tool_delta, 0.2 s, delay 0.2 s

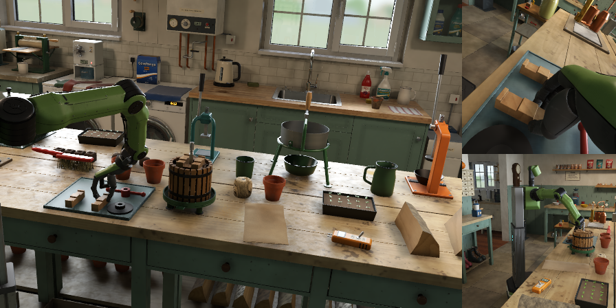R -413 734 1546, -4 98 -18, -99 -1 17, 20, tips 15 29 124, 23 65 125, 6 65 126, -10 40 61. Base. Camera 766, 2 33 95, 100 -7 0

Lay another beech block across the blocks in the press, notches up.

R500500498500500500485t501513496i500493498m500493497r500502496
